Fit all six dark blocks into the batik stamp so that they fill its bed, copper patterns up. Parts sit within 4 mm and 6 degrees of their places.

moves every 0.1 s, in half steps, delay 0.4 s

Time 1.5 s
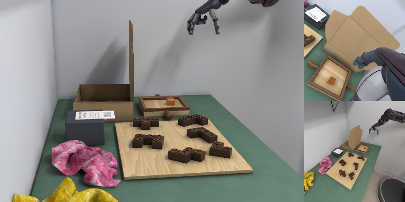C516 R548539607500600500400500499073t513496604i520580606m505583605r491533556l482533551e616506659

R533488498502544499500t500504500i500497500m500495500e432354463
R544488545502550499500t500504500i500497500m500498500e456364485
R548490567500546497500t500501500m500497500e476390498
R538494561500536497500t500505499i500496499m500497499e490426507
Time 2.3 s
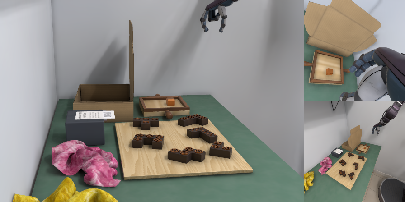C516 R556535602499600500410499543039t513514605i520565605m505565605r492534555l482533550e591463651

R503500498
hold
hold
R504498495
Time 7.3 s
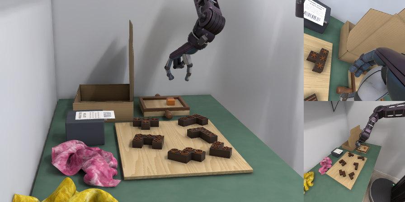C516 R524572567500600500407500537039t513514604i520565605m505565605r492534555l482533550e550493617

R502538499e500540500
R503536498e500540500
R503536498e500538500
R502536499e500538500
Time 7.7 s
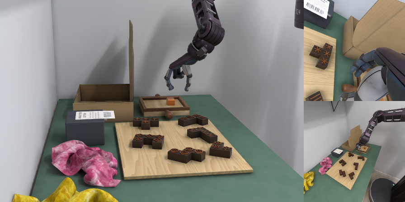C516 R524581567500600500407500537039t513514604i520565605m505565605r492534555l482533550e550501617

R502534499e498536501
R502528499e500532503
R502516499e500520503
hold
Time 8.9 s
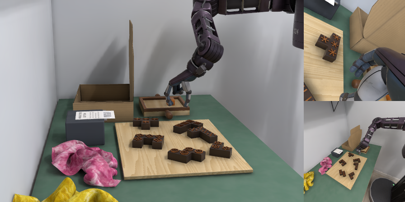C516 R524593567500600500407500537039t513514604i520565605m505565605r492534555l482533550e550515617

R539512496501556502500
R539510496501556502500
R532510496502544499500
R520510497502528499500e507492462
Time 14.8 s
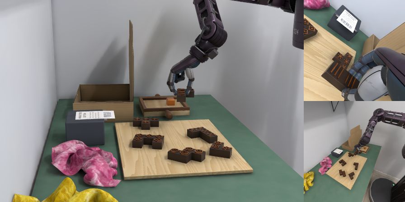C516 R525579560500600500400500496022t513521604i520556605m505556605r492535548l482535543e550498614

R480470540499428498500e527492560
R479482538500434500500e521496542
R480490537498442501500e514526539
R482502536498446501500e510556540
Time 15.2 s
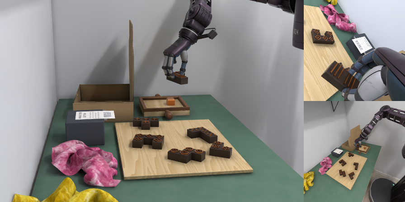C516 R521568569500600501419500442022t513521604i520556605m505556605r492535548l482535543e556494638

R483512540500446500500
R484524542500446500500
R484534539500450500500
R484544539500456500500
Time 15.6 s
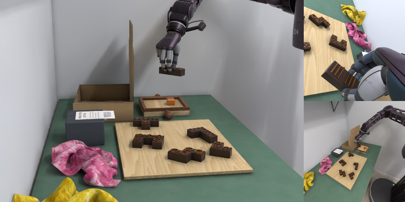C516 R517565577500600500450500413022t513521604i520556605m505556605r492535548l482535543e560494648

R483552540501462502500
R483560540500466503500
R483566540501470502500
R484568539501476502500
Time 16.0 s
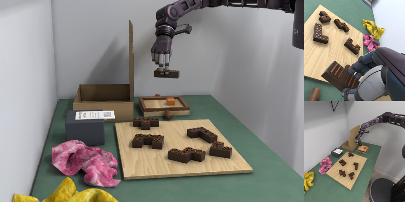C516 R514569584501600500479500402022t513521604i520556605m505556605r492535548l482535543e561508653

R485566536501480502500e491540472
R489552528501486502500
R493536518
R498516507
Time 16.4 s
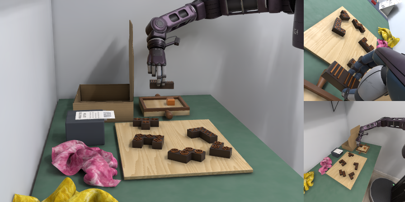C516 R510583594500600500506500400022t513521604i520556605m505556605r492535548l482535543e560519650

R500506503
hold
R502498499500498500500
hold
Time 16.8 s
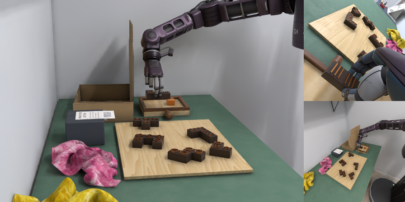C516 R507593599500600500514500401022t513521604i520556605m505556605r492535548l482535543e559526645

hold
R504504495
R502510493502496499500
R501512494
R502510496
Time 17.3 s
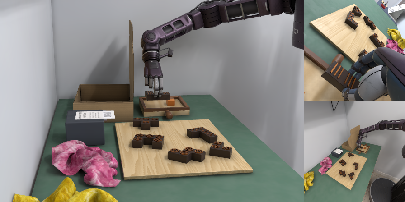C516 R507593599500600500514500401022t513521604i520556605m505556605r492535548l482535543e558526644

R503510498
R502512499
R502516499
R502518499t500519494i499490497m501491497r500501499
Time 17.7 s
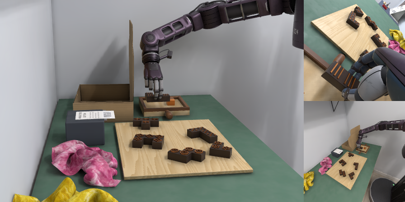C516 R507595599501600500516500401022t513521604i520556605m505556605r492535548l482535543e558528642

R502520499
R502518499
R503514498
R502512499
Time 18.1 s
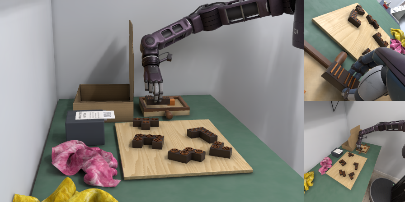C516 R507598598501600500516500401022t513521604i520556605m505556605r492535548l482535543e558529641

hold
hold
Rt502519495i498490497m499491497
hold
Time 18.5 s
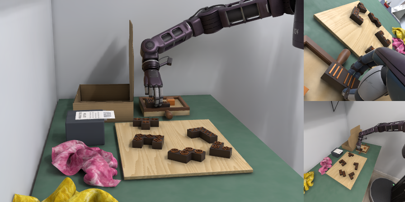C516 R507601598501600500516500401022t512521604i520556605m506556605r492536547l482535543e558532640

hold
R502496499
R502486499
R502474499
R502466499
R500470500498504491500
R497482500498506481500
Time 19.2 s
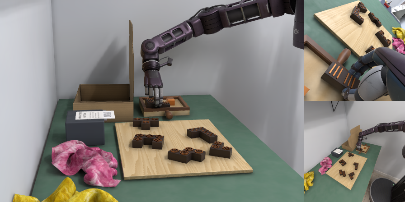C516 R507601598500600500516500401022t513521604i520556605m506556605r492536547l482535543e558532640

R498492497497506482500
hold
hold
hold
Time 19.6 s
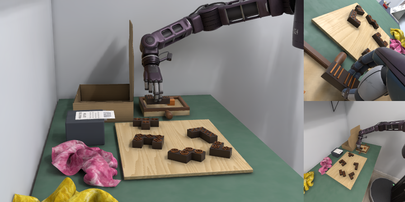C516 R507596599502600500515500401022t513521605i520556605m506556605r492536547l482535543e558529641

hold
hold
hold
R503496498
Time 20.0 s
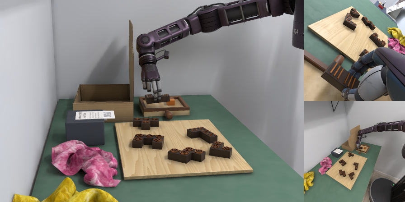C516 R507595598510599498513497401022t513521605i520556605m506556605r492536547l482535543e556530637

hold
hold
hold
R503498498503498510500e506486521
R505498496503498518500
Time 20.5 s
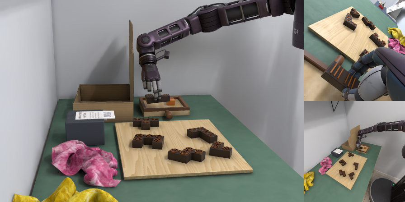C516 R507595598510599498513497401022t513521605i520556605m506556605r492536547l482535543e556530637

R506500498502498516500
R504504499
R503510498
R502512496
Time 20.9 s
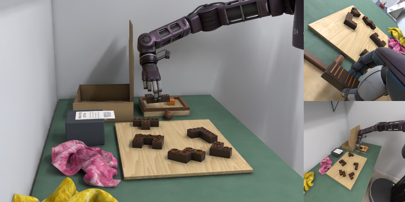C516 R507595598506600500514499401022t513521605i520556605m506556605r492536547l482535543e557529639

R502516499
R502518499
R502520499
R502518499
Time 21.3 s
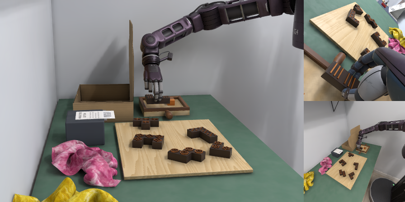C516 R507597598501600500514500401022t513521605i520556605m506556605r492536547l482535543e558528642

R502514499
R502510499
R502508499
hold
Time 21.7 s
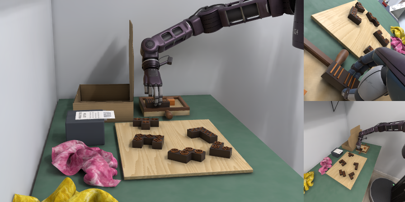C516 R507601598501600500514500401022t513521605i520556605m506556605r492536547l482535543e558531640

hold
R500498497
R502488499
R500476497
R502466499500500497500t503519494m499491497
R500470500501502492500
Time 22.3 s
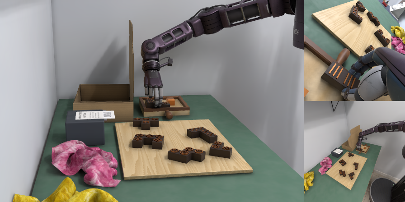C516 R507602598501600500514500401022t513521605i520556605m506556605r492536547l482535543e558532640

R497480500502502483500
R499490498502502486500
hold
hold
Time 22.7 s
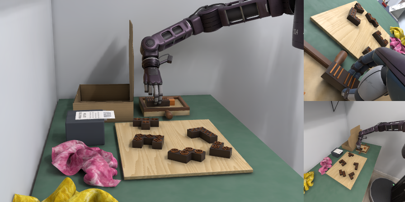C516 R507598598502600500514500401022t513521605i520556605m506556605r492536547l482535543e558530641

hold
hold
R503498498499494506500
R504496499498488511500
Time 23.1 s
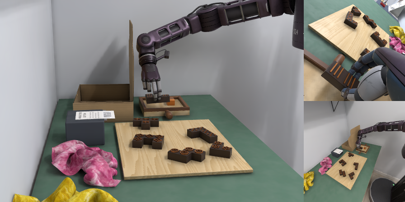C516 R507595598510600501513500401022t514521605i520556605m506555605r492536547l482535543e556529638

R504500499498490511500
R503504500e501496504
R503510498t501519494
R500512497
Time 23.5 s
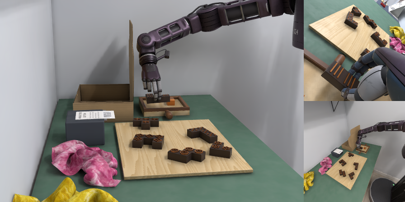C516 R507595598508600501514500401022t514521605i520556605m506555605r492536547l482535543e556529638

R502516499
R502518499
R503520498
R503520498
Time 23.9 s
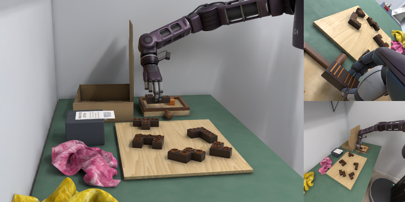C516 R507596599504600500518500402022t514521605i520556605m506555605r492536547l482535543e557529639

R502514499
R502510499
hold
R500508500
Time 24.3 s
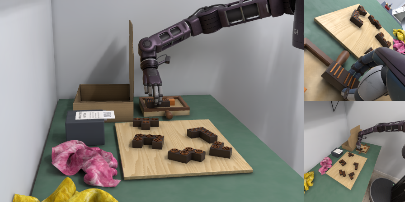C516 R507600598504600500518499402022t513521604i520556605m506556606r492536547l482535543e557532637

R500504500
hold
Rt500519494i499491497m499493498
Rt500510498i500495499m500496499
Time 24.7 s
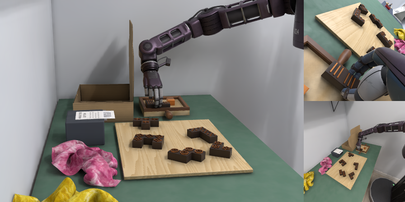C516 R507602598504600500518499402022t514521604i520556605m506555605r492536547l482535543e557533636

Rt501500500i500500501m501500500
Rt500498500i500502500m500502500
Rt500497500i500505500m500505500
Rt500497500i500507500m500507500r500500501l500500501
Rt499497499i500507500m500508500r500499505l500499503
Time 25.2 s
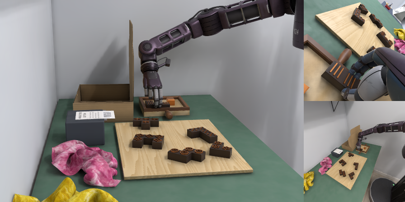C516 R507602598503600500518499402022t513520604i520556605m505555605r492536547l482535543e557533636

Rt499499500i500507500m500508501r500499504l500499502
Rt499501500i500507500m499506501l501499504
R503500498r500498503
R503494498l500499503
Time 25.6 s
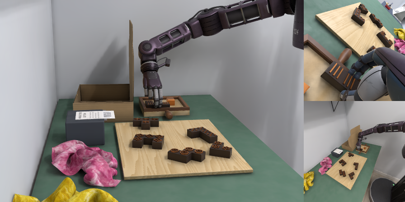C516 R507602599503600500518499402028t514517605i520557605m506557604r492536547l482535543e557533636

R502482499i500499501m500504502l500499502
R502470499i500497501m500501501r500500502l500500501
R500470490500506500500t500487500i500510500m500511500l500500501
R498478474500514500500t500483500i500515500m500513500
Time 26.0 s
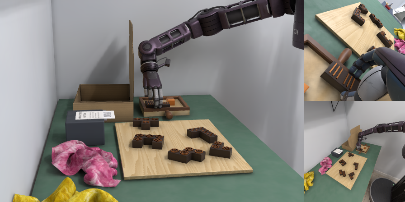C516 R507602598503600500518499402035t513516605i520565605m505562604r492534552l482533547e557533636

R492488449500530500500r500501501
R488492421500548500500m501505499e493482498
R500492420501558502500
R521490442502560503500
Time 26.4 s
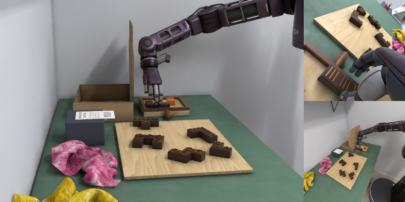C516 R507598598503600500517500401040t513514605i520566606m505568606r492533554l482533549e557530638

R547490480500554503500
R572490516498546504500
R578490534498534501500
R564492532497520500500e521448544
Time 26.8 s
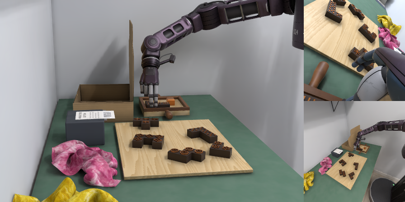C516 R505597585504600500489501401067t513500605i520579606m505579605r492534555l482533550e556527639

R540496520499510498500e514476529
hold
R506498501
hold
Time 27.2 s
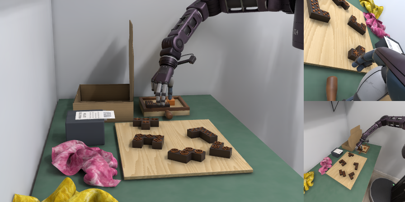C516 R516595586501600500458500409067t513499605i520579606m506579605r492534555l482533550e559513650

hold
B500501500
B501508500
B502521500
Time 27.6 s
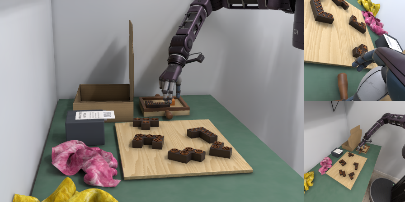C516 R521594589501600499454500411067t513499605i520579606m506579605r492534555l482533550e561510653

B504536500
B505548500
B506554500
B506557500
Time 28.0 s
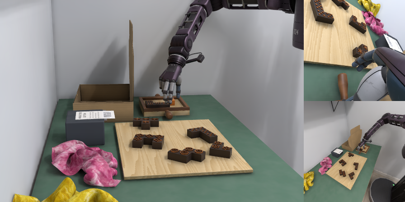C516 R521594588502600499454500411067t513499605i520579606m506579605r492534555l482533550e561510652

B506553499
B505546499
B504535500
B502521500
